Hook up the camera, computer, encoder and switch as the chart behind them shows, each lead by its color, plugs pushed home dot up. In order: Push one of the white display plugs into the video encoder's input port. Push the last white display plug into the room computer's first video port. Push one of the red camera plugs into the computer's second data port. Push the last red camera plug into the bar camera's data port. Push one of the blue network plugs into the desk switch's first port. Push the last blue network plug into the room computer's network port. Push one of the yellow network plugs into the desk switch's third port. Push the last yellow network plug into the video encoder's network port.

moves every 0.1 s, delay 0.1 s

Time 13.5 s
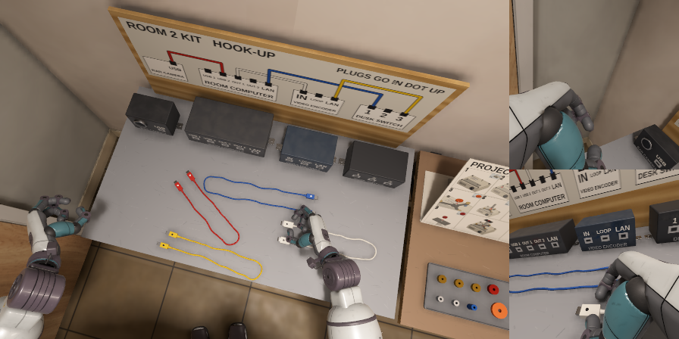C574 R531789287433571521531501595015t526534633i526583635m508554593e575745136 L379721290533570563589499454014t524466634i526418636m509445593e316730163

Ri501495500
R499504500i501495500
Ri500495500
Rt498503500i500495500
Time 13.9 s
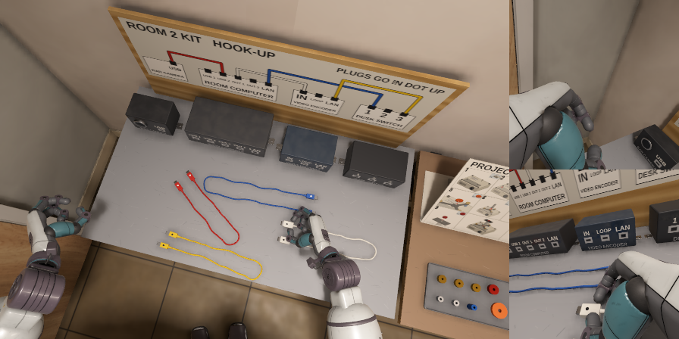C574 R531789286433572521531501595009t526536634i527576635m508554593e575745136 L379721290533570563589499454014t524466634i526418636m509445593e316730163

Rt498504499i500495500
Rt498505499i501495500
Rt497505499i500498500
Rt499509496i502492496m500500498
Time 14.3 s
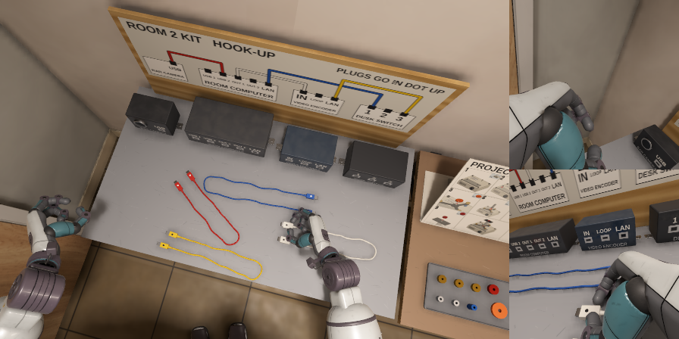C574 R531789286433572521531501595007t526536634i527572636m508554593e575745136 L379721290533570563589499454014t524466634i526418636m509445593e316730163

Rt500518491i503484490m500499496
Rt501526486i505478485
Rm500500496
Rt501527486i505477485m500500496
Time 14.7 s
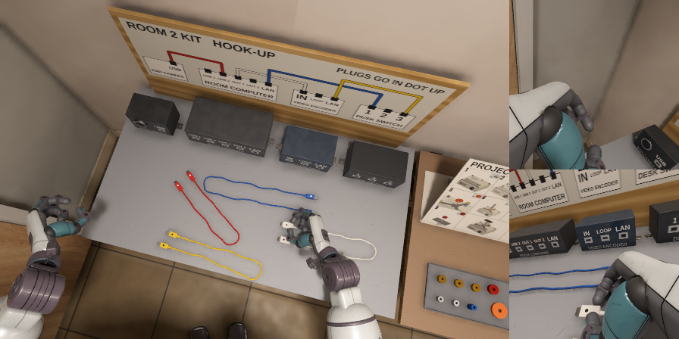C574 R531789287433572521531501595006t527537634i527572636m508554589e575745136 L379721290533570563589499454014t524466634i526418636m509445593e316730163

Rm500500496
Rm500500496
hold
Rm500500496
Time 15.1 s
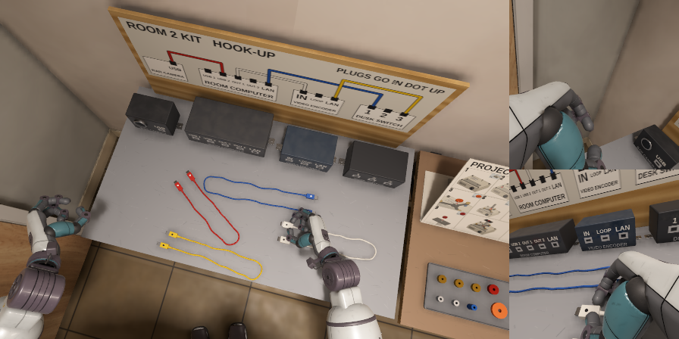C574 R531789287433572521531501595006t527537634i527572636m508554584e575745136 L379721290533570563589499454014t524466634i526418636m509445593e316730163

R499500500
R499494500m500500496
R499487502501502500500
R500481503500504500500t500524487i504480487m500501498
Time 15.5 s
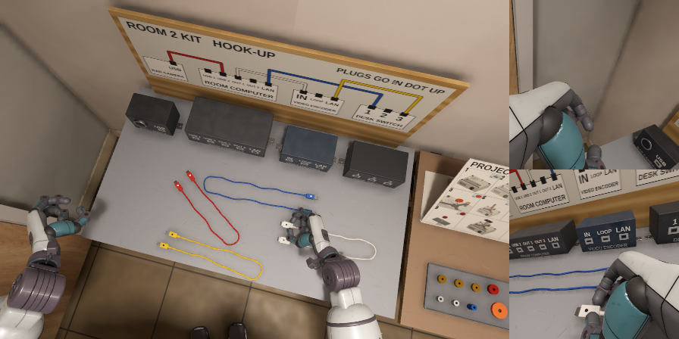C574 R531787287434572521532501595006t527537635i527572636m509554580e575745136 L379721290533570563589499454014t524466634i526418636m509445593e316730163

R499480505500508500500t500520490i503483491m500501497
R499483508500512500500t499516492i502487493
R498487510500516500500t500515492m500502498
R498489512500518500500m500501500
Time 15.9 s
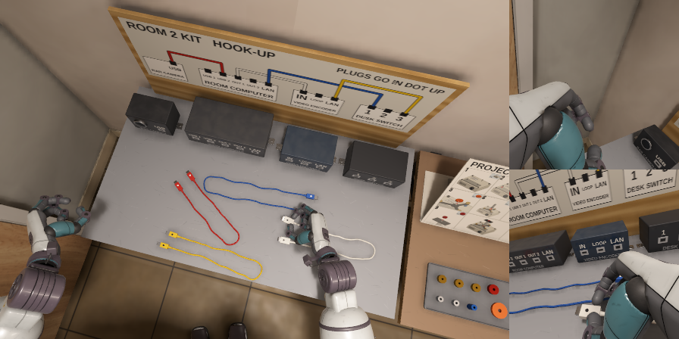C574 R531780290437571530544501590006t524537635i527572636m509555577e567750135 L379721290533570563589499454014t524466634i526418636m509445593e316730163

R498490513500519500500t502517491i503484491m500501501
R498490513500519500500t503520490i504482490
R497490513500519500500t503522488i504480488e443520512
R497490513500519499500t503525487i505478486e453515514
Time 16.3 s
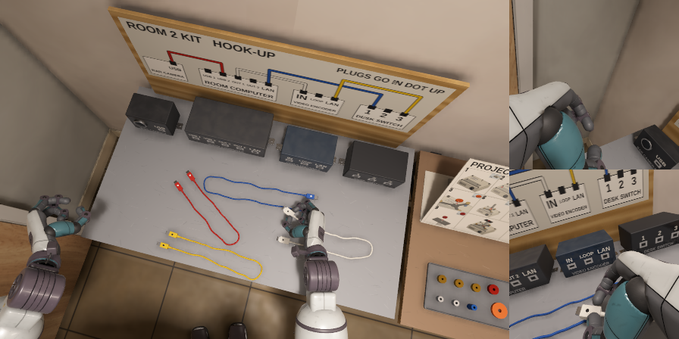C574 R530776295446571545566502575007t524537635i527572636m508556578e543761136 L379721290533570563589499454014t524466634i526418636m509445593e316730163

R497491514500519499500t504527485i506476484e461511515
R498493514500519500500i505476484e464509517
R497496514500519500500e465507519
R497500515500519500500e467506520
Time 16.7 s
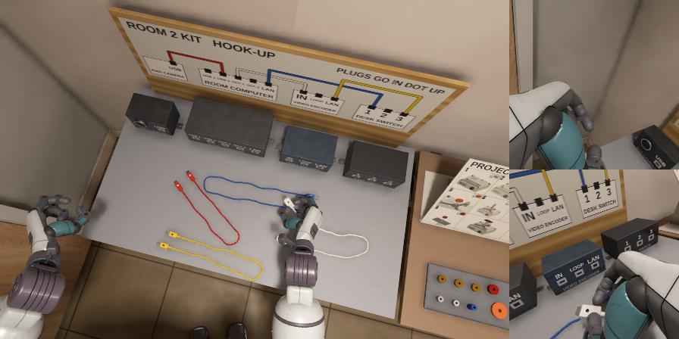C574 R530772301460571558584503555007t524537635i527572636m508556578e525766143 L379721290533570564589499454014t524466634i526418636m509445593e316730163

R496501516500519500500e469505522
R496503516500519500500e472503524
R496503517500519500500e475502525
R496503517500519500500e479501527
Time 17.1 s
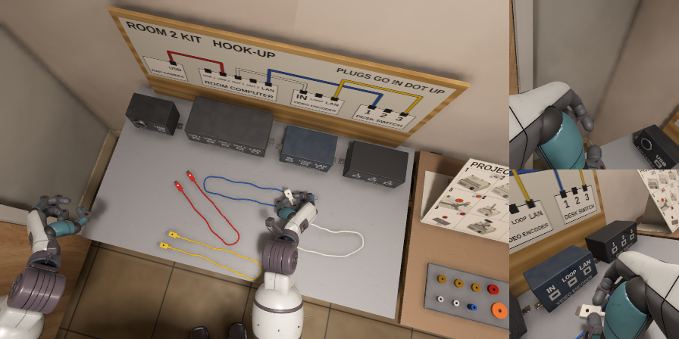C574 R529773309478571567596504527007t524537635i527572636m508556578e510768154 L379721290533570564589499454014t524466634i526418636m509445593e316730163

R496505516500519500500e483500529
R496505517500519500500e486499531
R496503517500519500500e489498534
R496503517500519500500e492497536
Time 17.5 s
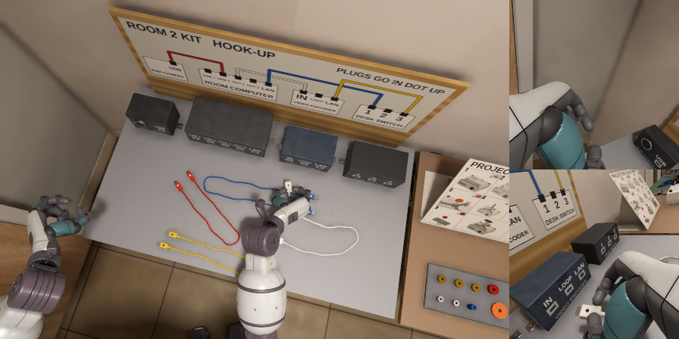C574 R528775316497571570600505500007t524537635i527572636m508556578e504768166 L379721290533570564589499454014t524466634i526418636m509445593e316730163

R497505517500518500500e496496536
R497505519500517500500e500494537
R499506520500514500500t505526486i505478486e507493536
R502508521500509500500e514493532
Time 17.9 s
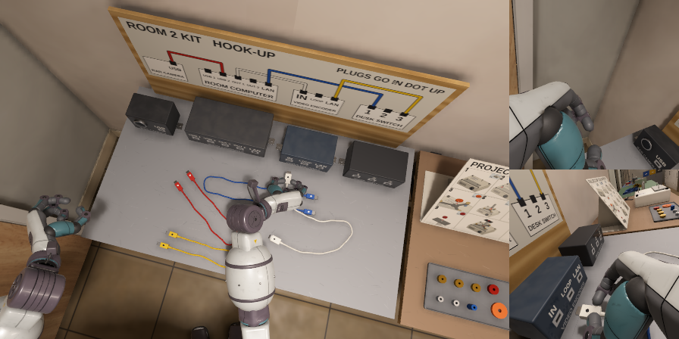C574 R527777324514571569597505475007t524537635i527572636m508556578e504765181 L379721290533570564589499454014t524466634i526418636m509445593e316730163

R503510519500504501500e520494525
R504509516e525494520
R503506510499500500500t503527485i505477485e521495513
Re510498506
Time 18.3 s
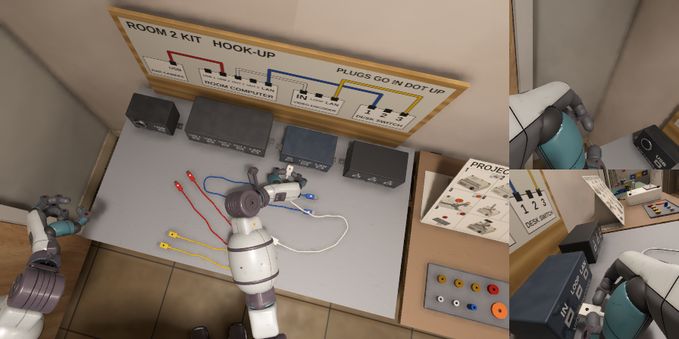C574 R529781330517571568596505471007t526537635i527572636m508556578e513763190 L379721290533570563589499454014t524466634i526418636m509445593e316730163

R500500501t502525486i505478486
Rt502521489i504481489m500500499
Rt501517491i503485491m500500498
Rt501514493i502488493m500500499
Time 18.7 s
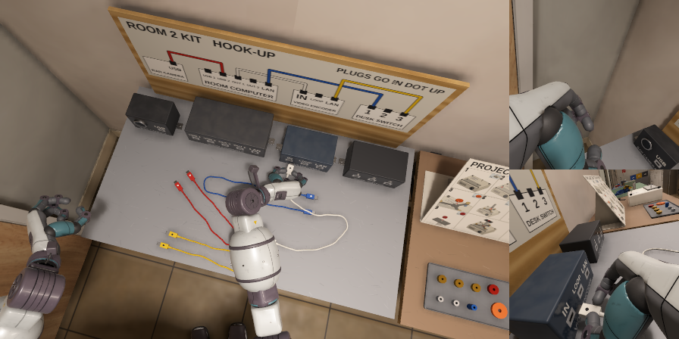C574 R529780331517571568596505472007t526537635i527572636m509556577e514763190 L379721290533570563589499454014t524466634i526418636m509445593e316730163

hold
Rm500500501
hold
hold
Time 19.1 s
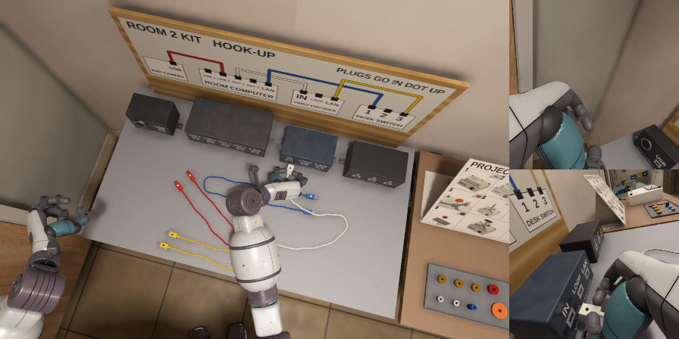C574 R529781331517571568596505472007t526537635i527572636m509556577e514763190 L379721290533570563589499454014t524466634i526418636m509445593e316730163

hold
hold
hold
hold
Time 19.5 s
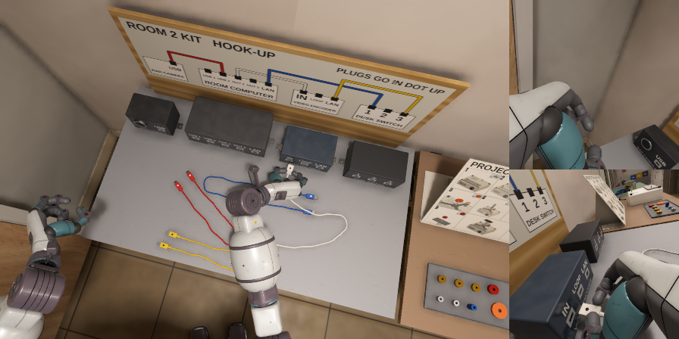C574 R529781331517571568596505472007t526537635i527572636m509556577e514763190 L379721290533570563589499454014t524466634i526418636m509445593e316730163

hold
hold
hold
hold
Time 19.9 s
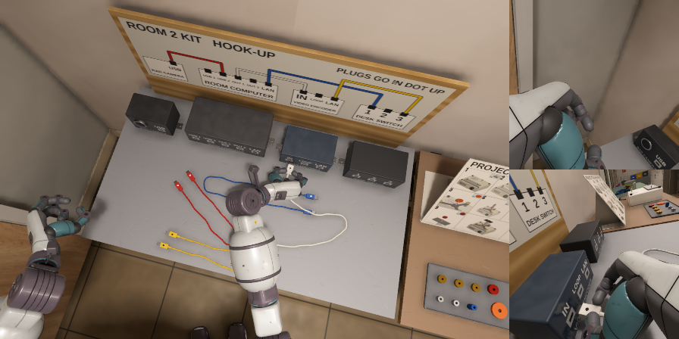C574 R529781331517571568596505472007t526537635i527572636m509556577e514763190 L379721290533570563589499454014t524466634i526418636m509445593e316730163

hold
hold
hold
R499500496e505500498
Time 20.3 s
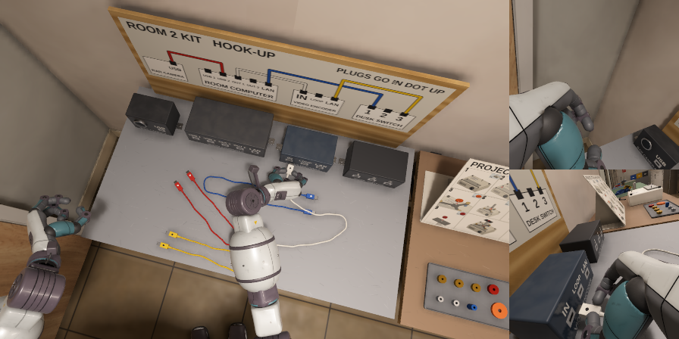C574 R529781331517571568596505472007t526537635i527572636m509556577e514763190 L379721290533570563589499454014t524466634i526418636m509445593e316730163

R497500491e512500495
R496500485499499501500e520501491
R496499479498498501500e526501488
R495499474497497500500t501515493i503487493m500499501e529501484
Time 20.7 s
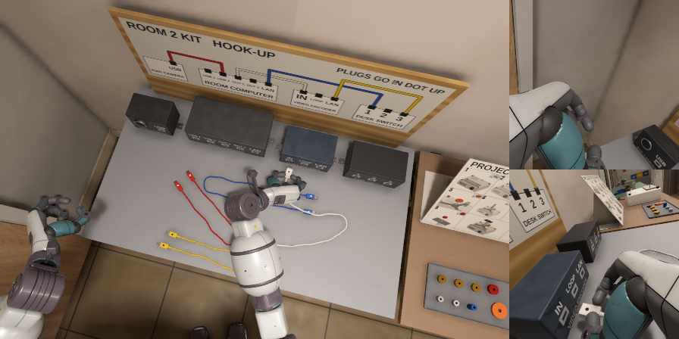C574 R527780326516572568596505472007t526537635i527572636m509556577e518763188 L379721290533570563589499454014t524466634i526418636m509445593e316730163

R494499471497497500500t501517491i503485491e521501480
R494499469496497501500t502520490i504483490e512503476
R493499469496496501500t502522489i504480488e508503475
R493499469496496500500t502525487i505478486e508503475
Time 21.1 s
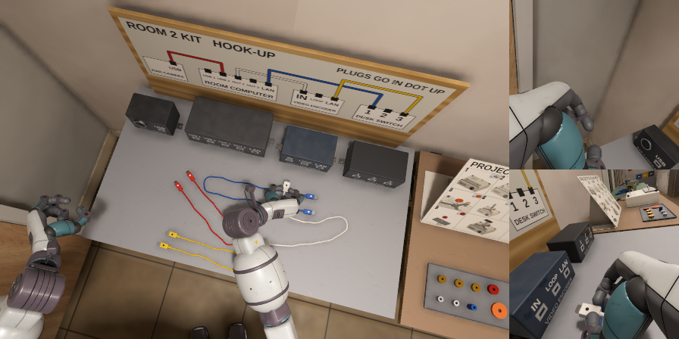C574 R525780313513575565597504477006t527537635i527572636m509555578e527764180 L379721290533570563589499454014t524466634i526418636m509445593e316730163

R494498469496496500500t502524487i505479486
R494499469495496500500
R494501471496496500500m500501500e498503474
R495505475496497500500e496503476
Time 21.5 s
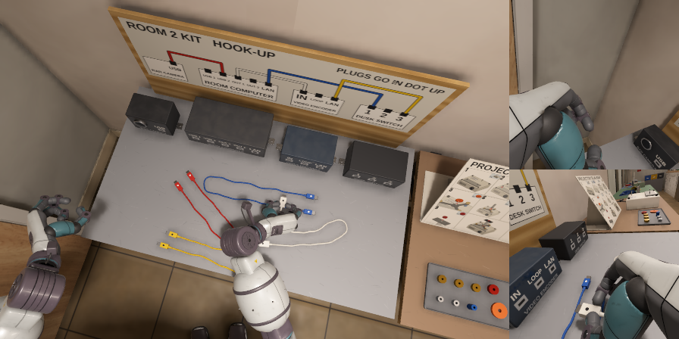C574 R522780299508579561599503483006t527537635i527572636m509556578e530765166 L379721290533570563589499454014t524466634i526418636m509445593e316730163

R496511481496497500500
R497516489496497500500t502520489i504482489
R499521495497497500500t501516492i503486492m500500499
R500519499498498500500t500514493i502488493
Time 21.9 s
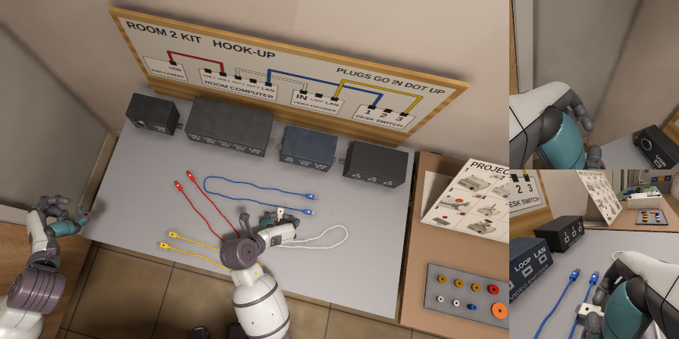C574 R521785293506582557599502487007t527537635i527572636m509556578e530766160 L379721290533570563589499454014t524466634i526418636m509445593e316730163

R500515500
R499510499m500500501
R499506499
R500505499t501516493i503486492
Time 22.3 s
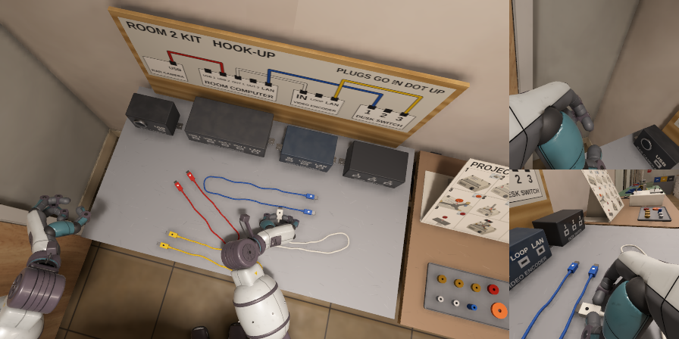C574 R521790293505582557599502488007t526537634i527572636m509556578e530766158 L379721290533570563589499454014t524466634i526418636m509445593e316730163

Rt501518491i503483490e504499500
Rt501521490i504481489
Rt501523488i504479487
R500500500t501525487i504477486
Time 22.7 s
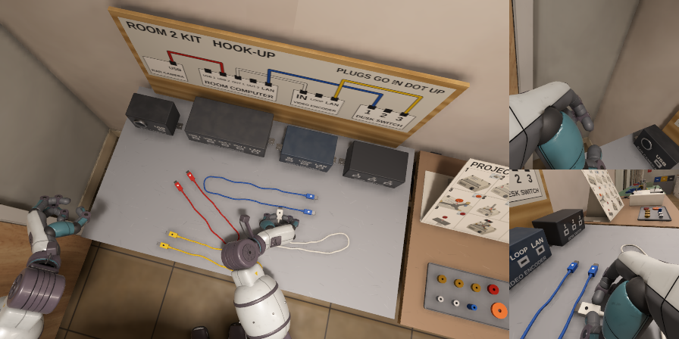C574 R521790293505582557599502488007t527537634i527572636m508556578e531766159 L379721290533570563589499454014t524466634i526418636m509445593e316730163

hold
R500501501
hold
R500500500
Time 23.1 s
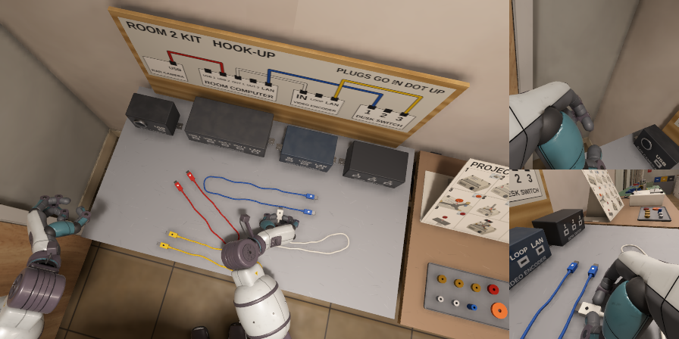C574 R521790292505582556599502488007t527537635i527572636m508556578e531766159 L379721290533570563589499454014t524466634i526418636m509445593e316730163

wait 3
Ri505479486
Rt500512494i502489494
Rt500499500i500499500
Ri500501500
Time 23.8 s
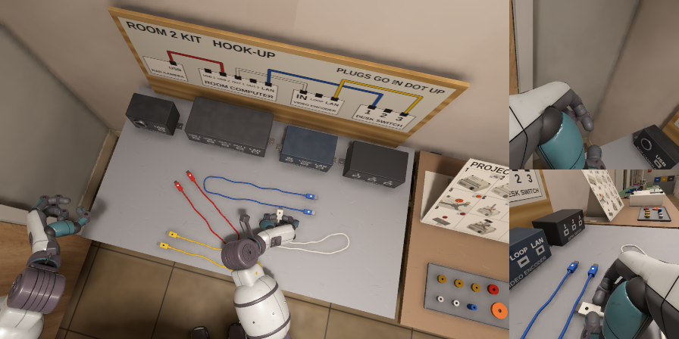C574 R521790292505582557599502488007t527537635i527572636m508556578e531766159 L379721290533570563589499454014t524466634i526418636m509445593e316730163

Rt500499500
Rt500498500i500502500
Rt500497500i500502500
Rt500494500i499506500m500500501
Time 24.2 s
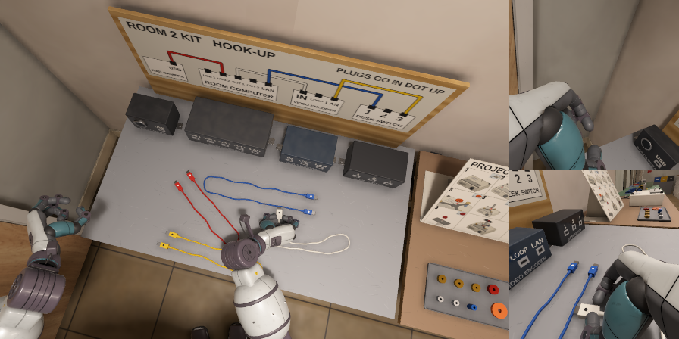C574 R521790292505582557599502488009t527536635i527573636m508556578e531766159 L379721290533570563589499454014t524466634i526418636m509445593e316730163

Rt499493500i499510499m500499506
Rt498493499i499512499m500498509
Rt498495499i499509499m500498509
Rt498498499m500499508
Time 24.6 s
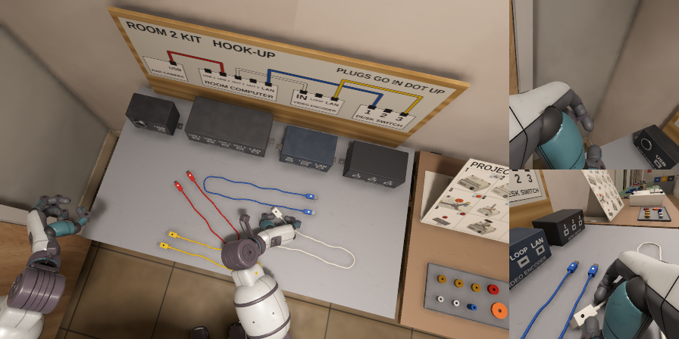C574 R521790292505582557599502488021t526528634i526585635m508555585e531766159 L379721290533570563589499454014t524466634i526418636m509445593e316730163

Rt499501500
R500498500t499502500m500500504
R500496500
R499490497
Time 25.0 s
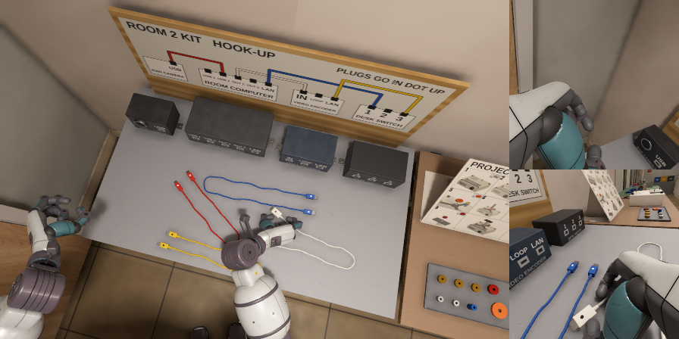C574 R521789293505582557599502488022t524528634i525588635m508554592e531766159 L379721290533570563589499454014t524466634i526418636m509445593e316730163

R499483492
R498478485e504499493
R497476480
R497479479
